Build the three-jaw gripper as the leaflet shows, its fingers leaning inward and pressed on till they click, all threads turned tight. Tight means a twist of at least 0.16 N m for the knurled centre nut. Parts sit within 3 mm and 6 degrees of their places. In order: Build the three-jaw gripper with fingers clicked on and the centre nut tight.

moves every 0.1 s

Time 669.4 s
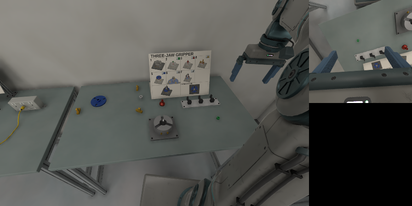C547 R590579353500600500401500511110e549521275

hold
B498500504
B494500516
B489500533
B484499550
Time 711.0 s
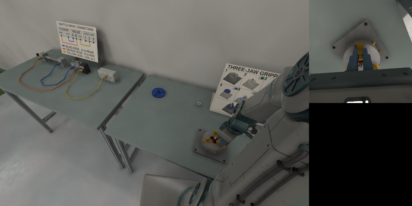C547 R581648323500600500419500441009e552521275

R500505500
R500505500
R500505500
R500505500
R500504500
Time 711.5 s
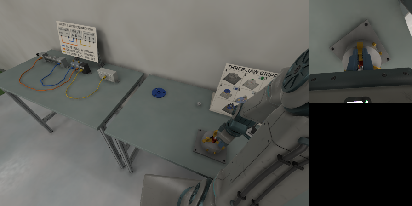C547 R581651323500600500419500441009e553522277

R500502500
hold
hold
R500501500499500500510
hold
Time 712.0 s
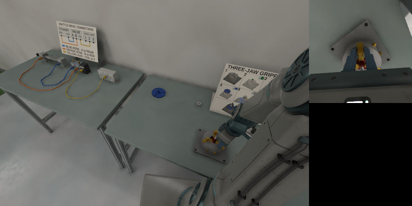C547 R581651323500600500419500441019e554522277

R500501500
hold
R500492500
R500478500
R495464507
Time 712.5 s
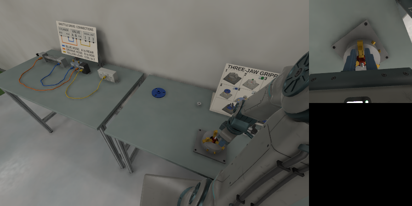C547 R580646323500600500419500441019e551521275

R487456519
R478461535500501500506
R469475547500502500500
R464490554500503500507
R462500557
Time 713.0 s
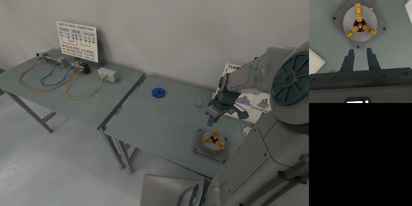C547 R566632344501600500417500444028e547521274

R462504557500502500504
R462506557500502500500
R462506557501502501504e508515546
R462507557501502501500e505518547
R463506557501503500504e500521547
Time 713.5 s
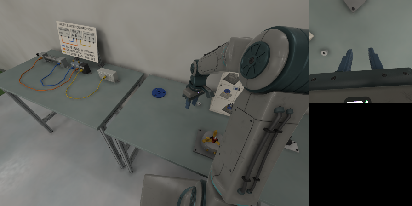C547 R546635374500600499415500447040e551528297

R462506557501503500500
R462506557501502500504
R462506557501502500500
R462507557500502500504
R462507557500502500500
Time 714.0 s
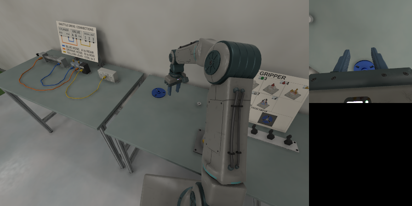C547 R526638403500600499413500450048e546543322

R463509557501502500504
R463512557501502500500
R465520553501502500500
R469532547501502500500
R478537535
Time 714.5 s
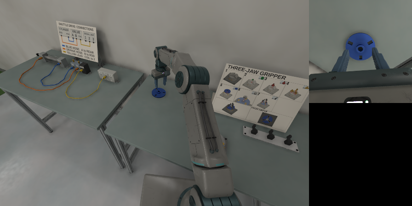C547 R509649429500600499411500454052e533571344

R488535519
R497524507501500501503
R500511502
hold
hold
hold
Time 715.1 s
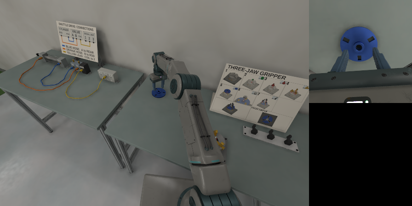C547 R507657432500600500411500454055e530583348

hold
hold
R502509501500503499500
R503518502500505499500
R502522502500504500500
R501518501
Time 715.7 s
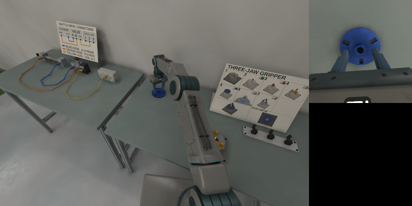C547 R507663433500600500409500458055e530585349

R501510500500501500500
R501504500
hold
R500500500500500500460
R500500500500500500460
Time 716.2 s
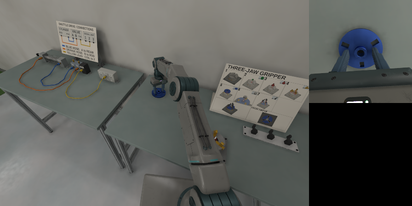C547 R508665433500600500409500459037e529587350

R500500500500500500463
hold
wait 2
R501485498
R503469495500501500500
R509453486501504500500
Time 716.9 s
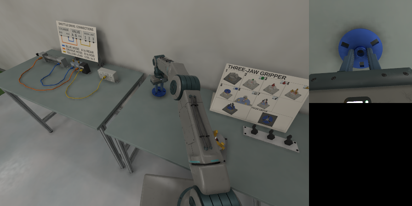C547 R508660432500600500409500459030e530583348

R517450474500506500500
R526455461500509500500
R532467452500511500500
R536479446499513500500
R537487443499513501500
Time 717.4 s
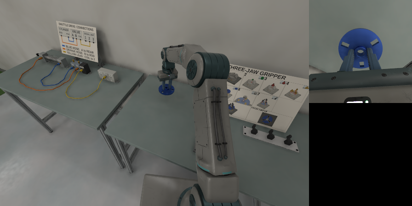C547 R521641413500600501403501475030e539552331

R537493443499513500500
R538495442499514500500
R537496443499514500500
R538497443500514500500
R538497443500513500500
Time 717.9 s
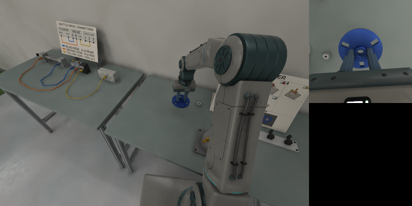C547 R540638383500600501400500499030e546533308

R537497442499513500500
R537497443499513500500
R537497443499514500500
R537497443499514500500
R536497444500513500500
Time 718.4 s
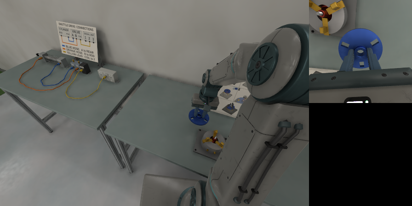C547 R560637354500600500403500523030e548523286

R536499445500513500500
R534501448499512500500
R525507462499509500500
R515511478499506500500
R506509491
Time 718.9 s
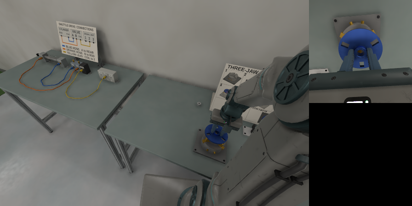C547 R574640332500600500408500540030e547521273

hold
hold
hold
R500504500
R500508500
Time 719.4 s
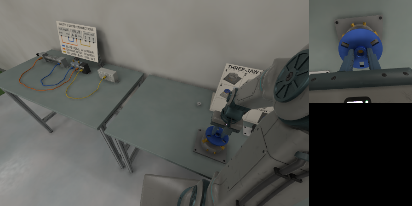C547 R575641331500600500409500541030e548521274

R500510500
R501509500
R500512500
R500514500
R500513500
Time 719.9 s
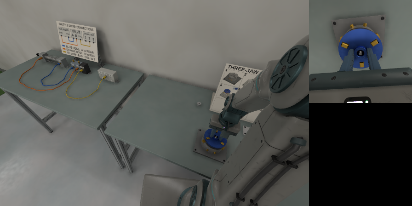C547 R575648331500600500409500541030e550522279

R500508500
R500504500
R500501500
hold
hold
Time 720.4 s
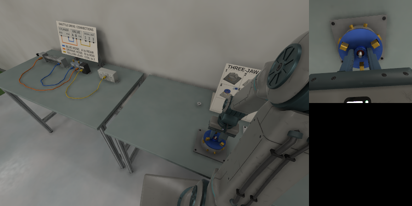C547 R575650331500600500409500541030e551522281

hold
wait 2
R500500500500500500510
R500500500500500500507
hold
hold
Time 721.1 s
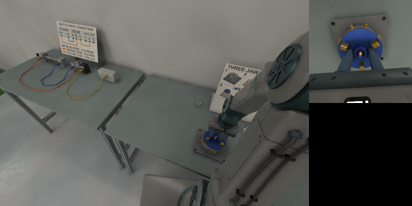C547 R575650331500600500409500541037e551522281

R500492500
R500478500
R500467509501495500500
R500464526500487500503
R500471546500478500505
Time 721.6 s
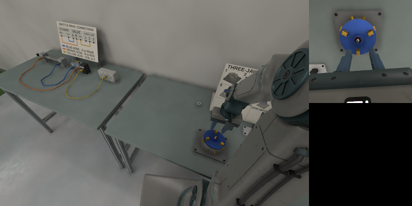C547 R575637338500600500404500529042e548521275

R500484560499471500500
R500494567500467500500
R500499570500466500500
R500501569500466500505
R500503569500466500500e520525549
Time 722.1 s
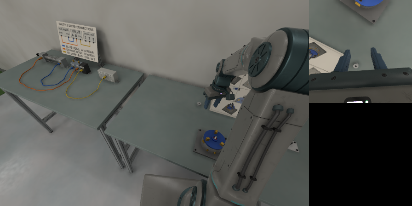C547 R574634372500600499404500471047e555528297

R500508569501467500500e521530549
R501516567501468500500
R500529558501472500504
R499544546501477500500
R500548530501485500500
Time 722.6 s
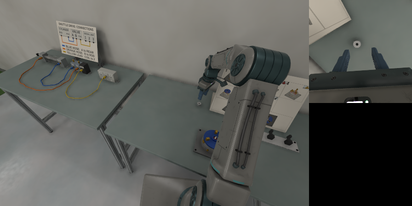C547 R574648401500600499429499429051e564546322

R500541515501493500500
R500527505
R500512500
hold
hold
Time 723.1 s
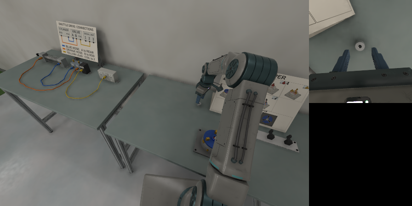C547 R574657404500600500432500427051e566553328

R502510499
R503520499500499500500
R503523499
R501518499
R500511499
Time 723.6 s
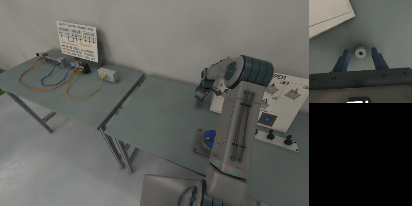C547 R575666403500600500432500427051e567557330

hold
hold
R500499500500500500460
R500500500500500500460
R500500500500500500460
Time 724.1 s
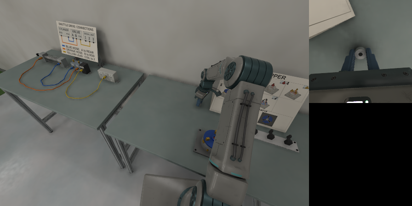C547 R575666403500600500432500427025e567557331

R500500500500500500490
R500500500500500500490
R500500500500500500490
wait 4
R500487499
R500472496500498500500
R500456487500493500500
R500451476500487500500
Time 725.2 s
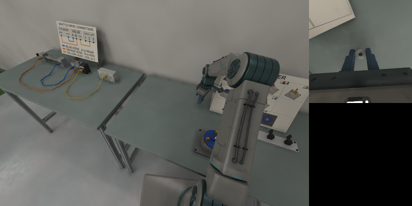C547 R575656401500600500435500424025e567551326

R500454462500479500500
R500464450499472500500
R500476442499468500500
R499486438499466500500
R499492436499464500500
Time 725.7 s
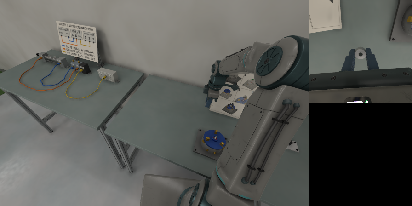C547 R575640376501600501479501402025e566533302

R499494436499464500500
R500495436499464501500
R500496436499464501500
R499498437499465500500
R499501442500467500500
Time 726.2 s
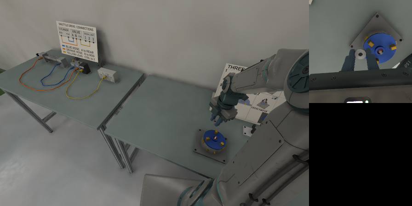C547 R575638343501600500541500409025e556522278

R499507459500476500500
R500511476499486501500
R501509491499494501500
hold
R500500499
